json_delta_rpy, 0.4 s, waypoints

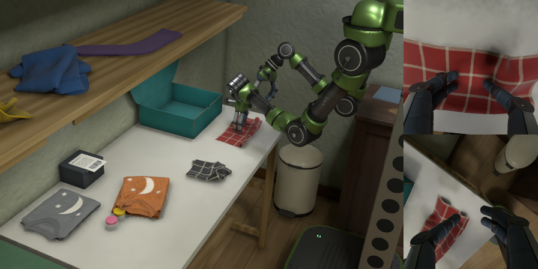R 519 -195 97, 7 1 -100, -74 -67 -6, 36, tips 0 -27 146, 12 26 147, -12 25 147. L 550 -25 17, 0 2 -100, 3 -100 -2, 44, tips 0 31 145, 12 -31 147, -12 -31 147. Base. Camera -120 1739 1040, 38 -78 -49, -89 -45 3

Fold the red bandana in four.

{"right": {"position": {"x": 0.4, "y": -0.1, "z": -0.3}, "rotation": {"roll": 0.1, "pitch": 0.1, "yaw": 0.0}, "thumb": {"thumb_x": 0.0, "thumb_y": 0.6, "thumb_z": -0.1}, "index": {"index_x": 0.0, "index_y": -0.7, "index_z": -0.1}, "middle": {"middle_x": 0.0, "middle_y": -0.7, "middle_z": -0.1}}, "left": {"position": {"x": -0.1, "y": 0.9, "z": -3.4}, "rotation": {"roll": 0.3, "pitch": 0.2, "yaw": 0.1}, "grip": 0.23, "thumb": {"thumb_x": 0.0, "thumb_y": -10.1, "thumb_z": -2.0}, "index": {"index_x": 0.0, "index_y": 8.1, "index_z": -1.6}, "middle": {"middle_x": 0.0, "middle_y": 9.1, "middle_z": -1.6}}, "base": {"forward": 0.0, "left": 0.1, "turn_left": 0.0}}
